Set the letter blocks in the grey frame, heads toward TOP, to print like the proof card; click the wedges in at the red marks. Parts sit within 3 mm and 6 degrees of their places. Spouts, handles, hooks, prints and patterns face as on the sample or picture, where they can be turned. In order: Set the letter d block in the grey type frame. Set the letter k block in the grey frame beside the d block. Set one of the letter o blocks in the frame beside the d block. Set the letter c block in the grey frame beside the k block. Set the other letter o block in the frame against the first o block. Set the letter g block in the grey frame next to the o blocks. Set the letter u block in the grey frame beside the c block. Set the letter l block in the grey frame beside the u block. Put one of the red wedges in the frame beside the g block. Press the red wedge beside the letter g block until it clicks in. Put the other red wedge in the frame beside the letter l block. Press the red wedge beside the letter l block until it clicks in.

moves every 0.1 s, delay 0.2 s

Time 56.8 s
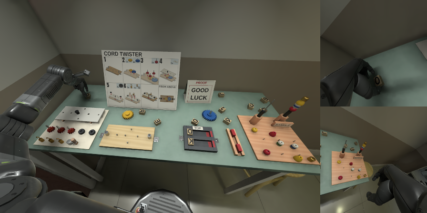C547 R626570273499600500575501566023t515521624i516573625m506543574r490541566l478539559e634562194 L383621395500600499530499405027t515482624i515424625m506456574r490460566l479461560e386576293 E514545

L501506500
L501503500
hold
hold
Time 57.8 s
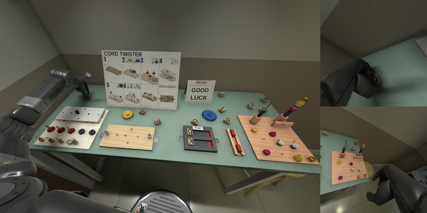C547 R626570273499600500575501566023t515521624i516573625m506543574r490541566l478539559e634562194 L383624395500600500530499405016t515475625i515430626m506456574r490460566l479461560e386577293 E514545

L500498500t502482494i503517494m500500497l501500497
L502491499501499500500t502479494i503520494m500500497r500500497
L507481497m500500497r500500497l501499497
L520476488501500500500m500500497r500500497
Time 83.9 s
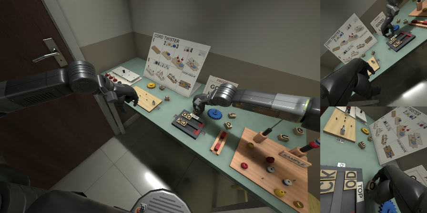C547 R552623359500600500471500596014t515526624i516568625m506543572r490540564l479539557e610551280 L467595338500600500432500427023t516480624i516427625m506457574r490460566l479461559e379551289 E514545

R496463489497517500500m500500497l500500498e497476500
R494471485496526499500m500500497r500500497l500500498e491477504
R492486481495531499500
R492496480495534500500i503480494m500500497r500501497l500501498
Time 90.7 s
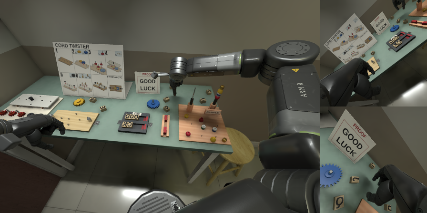C546 R528607386515599500495501600023t515520624i515573625m506543574r490540566l478539559e589537323 L411595300500600500485500401023t516480624i516427625m506457574r490460566l479461559e366551209 E480545

R552500529499494499500e521503488
R552501525500493500500
R553501522501493501500
R555505516501493502500
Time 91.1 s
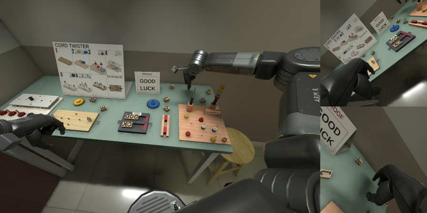C547 R550607399516599501486502599023t515520624i515573625m506543574r490540566l478539559e598539318 L411594300500600500485500401023t516480624i516427625m506457574r490460566l479461559e366551209 E480545

R557507511502494503500
R556512506503496503500
R551516502502497503500
R537519501500499501500
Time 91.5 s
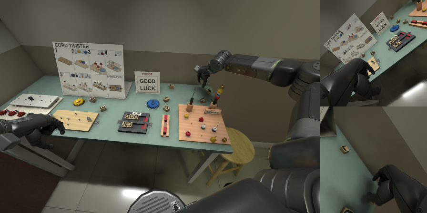C547 R574611404512599504478499597023t515520624i515573625m506543574r490540566l478539559e608545311 L411594300500600500485500401023t516480624i516427625m506457574r490460566l479461559e366551209 E480545

R520518501499501500500
R508512501499502499500
R502504500
R500500500
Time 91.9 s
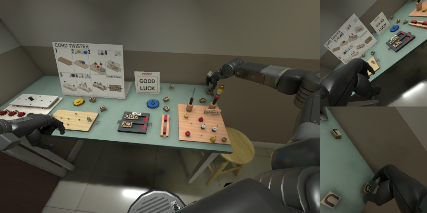C547 R585618405511599503478499598023t515520624i515573625m506543574r490540566l478539559e610549309 L411594300500600500485500401023t516480624i516427625m506457574r490460566l479461559e366551209 E480545

R500499499500500500500
hold
hold
hold
hold
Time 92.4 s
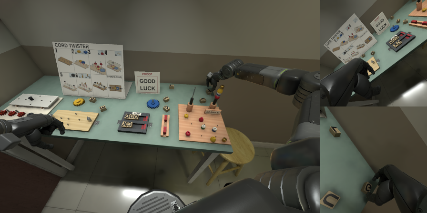C547 R585618405511599503478500598023t515520624i515573625m506543574r490540566l478539559e610549309 L411594300500600500485500401023t516480624i516427625m506457574r490460566l479461559e366551209 E480545

R498499499
hold
hold
R499498500
hold
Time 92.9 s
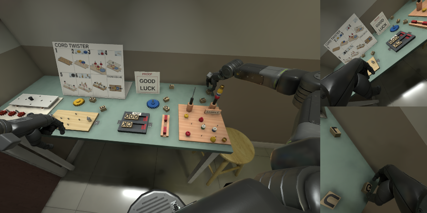C547 R585618405511599503478500598023t515520624i515573625m506543574r490540566l478539559e610549309 L411594300500600500485500401023t516480624i516427625m506457574r490460566l479461559e366551209 E480545

hold
R500502498t500497500i500503500
R501506498
R501509498499500500500
R501509499
R500507500e497499503
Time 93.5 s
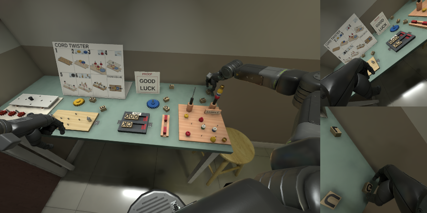C547 R585620405511599503478500598027t515518624i515576625m506543574r490540566l478539559e610549310 L411594300500600500485500401023t516480624i516427625m506457574r490460566l479461559e366551209 E480545

R499505500
R499501499
hold
hold
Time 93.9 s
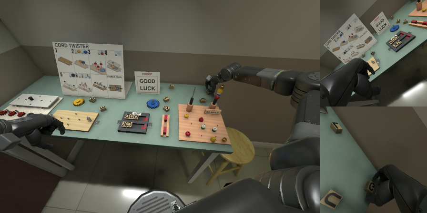C547 R585623405511599502478500598028t515517624i515576625m506543574r490540566l478539559e609549310 L411594300500600500485500401023t516480624i516427625m506457574r490460566l479461559e366551209 E480545

hold
R500500500t500506500i500494500
Rt500511500i500488500
Rt500512500i501488500
R499499499t500502500i501497499
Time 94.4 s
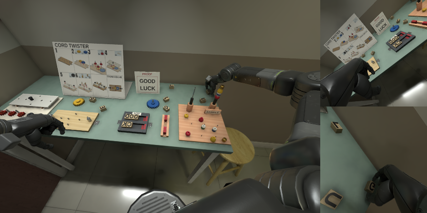C547 R585624405511599502478500598020t515522624i515571626m506543574r490540566l478539559e609549310 L411594300500600500485500401023t516480624i516427625m506457574r490460566l479461559e366551209 E480545

Rt501508498i502492497m500500498r500500498l501501498
R500497499t501516496i502484495m500500497r500500497
R499488498t502520494i502481494m500500497l501501497
R496478497500502499500m500500497r500500497
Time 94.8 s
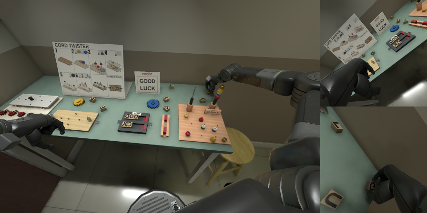C547 R585624405511599502478500598015t515525624i516567625m507544572r490540564l479540558e609549310 L411594300500600500485500401023t516480624i515427625m506457574r490460566l479461559e366551209 E480545

R485473493499512499500t502521494i503481494m500500497r500500497l500500498e500493499
R473472491498524499500t502520494m500500497l500500498e493491506
R465476491498531499500m500500497r500500497l500500498
R463483492498534499500
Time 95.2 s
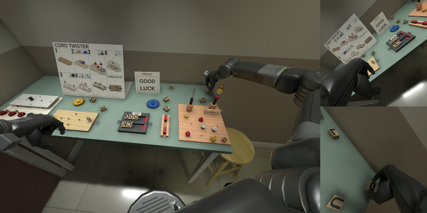C546 R579614402512599498496502600014t515526624i515567625m507544569r490540561l479540555e608546310 L411594300500600500485500401023t516480624i516427625m506457574r490460566l479461559e366551209 E480545

R463489492498535499500m500500497r500501497l500501498
R462492491498535499500
R462494490498535500500m500500497r500501498l500501498
R462494488498536500500
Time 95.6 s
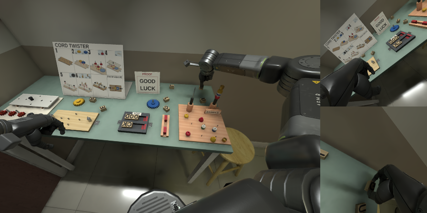C547 R564609399510599490545504589014t515526624i516567625m507544565r490541558l478541553e596542320 L411595300500600500485500401023t516480624i516427625m506457574r490460566l479461559e366551209 E480545

R462494487499536500500
R462494485499535500500m500501499r500501499l500501499e451495517 Le500500500
R462494484499535500500e451496513
R462494483499535500500e454501509
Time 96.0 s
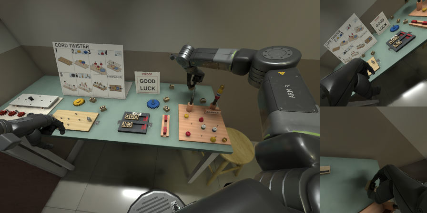C547 R547607393503599485584506554014t515526624i516567625m507544563r490541557l478541552e576541328 L411595300500600500485500401023t516480624i515427625m506457574r490460566l479461559e366551209 E480545

R462496480499535501500r499501499
R461496478500535501500
R462496477500535501500e460501503
R462496476500535501500e462496500
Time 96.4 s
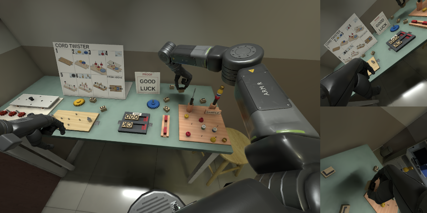C546 R530605385494599486600507504015t515526624i516567625m507545563r490543556l478542551e558542332 L411595300500600500485500401023t516480624i516427625m506457574r490460566l479461559e366551209 E480545

R463495475500535501500e470498498
R463497473500535501500e477501498
R463498471501535502500
R463499469501535502500
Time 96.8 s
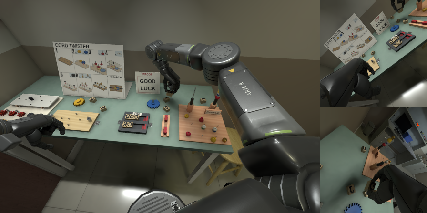C547 R513603375487599491588508454015t515526624i516567625m507545563r490543556l478542551e545541332 L411595300500600500485500401023t516480624i516427625m506457574r490460566l479461559e367551209 E480545

R464500469501535502500
R464502468502536502500
R464504467502536501500
R465506468502535501500t503520494
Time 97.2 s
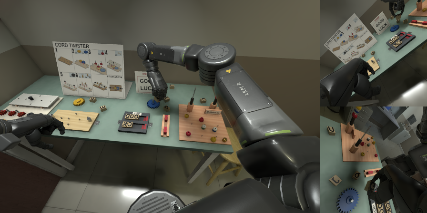C547 R496604361483599502553511416015t515526624i516567625m507545563r490543556l478542551e545542332 L411594300500600500485500401023t516480624i516427625m506457574r490460566l479461559e367551209 E480545

R467511469503535501500
R470516472503533501500
R480520481502526501500
R490522490501517501500
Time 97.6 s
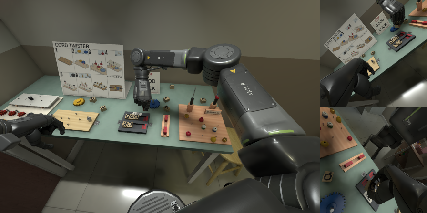C547 R481608349488598513506514401015t516526624i516567625m507545563r490543556l478542551e548543332 L411594300500600500485500401023t516480624i516427625m506457574r490460566l479461559e367551209 E480545

R498515496500508501500
hold
hold
hold
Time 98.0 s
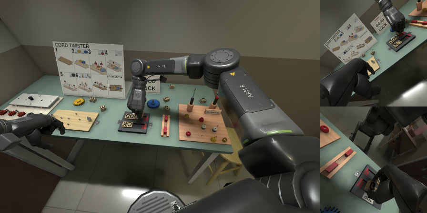C547 R478615346490598515490514402015t516526624i516567625m507545563r490543556l478542551e549545332 L411594300500600500485500401023t516480624i516427625m506457574r490460566l479461559e367551209 E480545

hold
hold
R503499501
hold
hold
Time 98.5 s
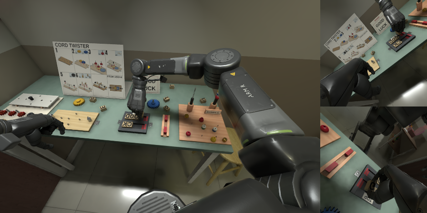C547 R479615347489598515490514402015t516526624i516567625m507545563r490543556l478542551e549545332 L411594300500600500485500401023t516480624i516427625m506457574r490460566l479461559e367551209 E480545

hold
R502505498501500502500
R503511498502500504500
R503512498
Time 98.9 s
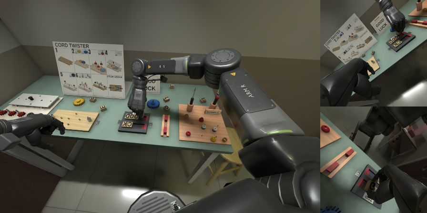C547 R479616347488598516490515402015t516526624i516567625m507545563r490543556l478542551e550546333 L411594300500600500485500401023t516480624i516427625m506457574r490460566l479461559e367551209 E480545

R502509498
R501504498499500501500
R500501497498500501500
R501501500493500501500
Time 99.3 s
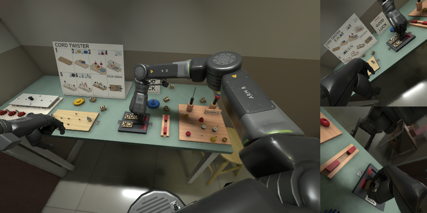C547 R479620346486598516490515402015t516526624i516567625m507545563r490543556l478542551e552548333 L411594300500600500485500401023t516480624i516427625m506457574r490460566l479461559e366551209 E480545

R502502502488500501500
R501504503490500501500
R499505502494500501500
R497503501
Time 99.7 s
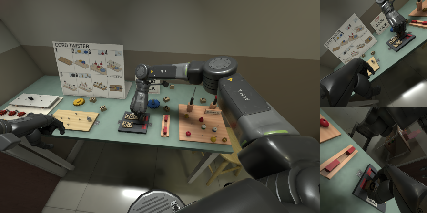C547 R479621346484599504490503401015t516526624i516567625m507545563r490543556l478542551e549553333 L411595300500600500485500401023t516480624i516427625m506457574r490460566l479461559e366551209 E480545

R496502500
hold
R500500500
hold
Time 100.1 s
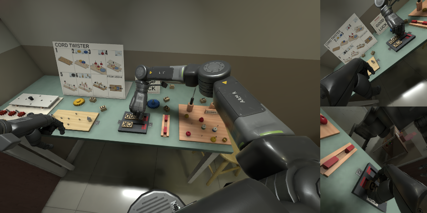C547 R477623347484599502490500401015t516526624i516567625m507545563r490543556l478542551e546555333 L411594300500600500485500401023t516480624i516427625m506457574r490460566l479461559e367551209 E480545

hold
Rt501511498i501490498
R502498499t499500500i500499500
Rt500499500i500501500
Rt500499500i500501500
R502498500t500498500i500502500
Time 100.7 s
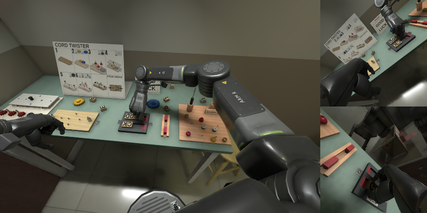C547 R478622347484599502490501401017t516524624i516568625m507545563r490543556l478542551e547554332 L411594300500600500485500401023t516480624i515427625m506457574r490460566l479461559e367551209 E480545

R502496500t500498500i500502500
R501493499t500497500i500503500
R501489499i500502500m500499504r500498502l500499501
R503481500500498500500t500498500i500502500m500499506r500498506l501498505
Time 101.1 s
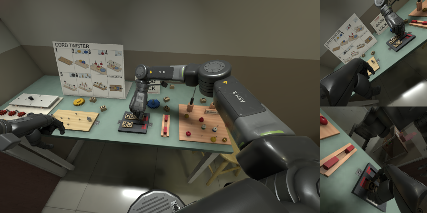C547 R478621347484599502489501401021t516522624i516571625m507545563r490543556l478542551e547554333 L411594300500600500485500401023t516480624i515427625m506457574r490460566l479461559e366551209 E480545

R506473504500495500500m500500507r500500505l500499503
R517471514500485500500t499499500m500500506r500500503l501498505
R529473525500474499500m500500505r500500502l500500503
R536480531500468499500i499501500r500500502l500500502
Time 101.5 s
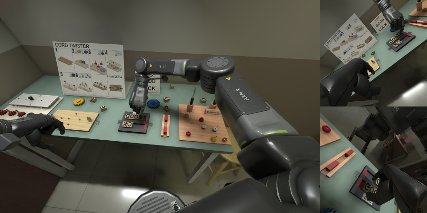C547 R481611350484599501500501400023t516521624i515573625m507544570r490541561l478540555e547549333 L411594300500600500485500401023t516480624i516427625m506457574r490460566l479461559e366551209 E480545

R538486532500466499500m500500502r500500502l500500502
R538492529500467499500i500501500r500500502e479492496
R536495527501469499500r500500502e480485495
R538495527501468499500r500500502l501500501e485483494
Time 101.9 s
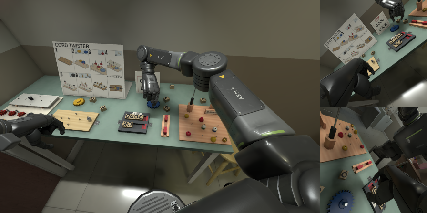C547 R496605363486599493546500411024t515520624i515574625m507544574r490541563l478540558e538546331 L411595300500600500485500401023t516480624i516427625m506457574r490460566l479461559e367551209 E480545

R543495529501466499500e494489498
R547496529501465499500r500499501e511493502
R550498529501465499500r500499501l500499500e522491503
R553499526501466499500
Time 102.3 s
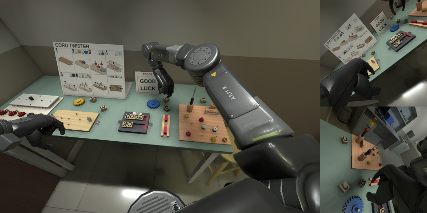C547 R514603375491599488582501443024t515520624i515574625m507544574r490541565l479540559e538541330 L412595300500600500485500401023t516480624i516427625m506457574r490460566l479461559e367551209 E480545

R555499522501468499500
R556502516501471499500
R556503510501475499500e552488496
R556505505502479500500e558494493
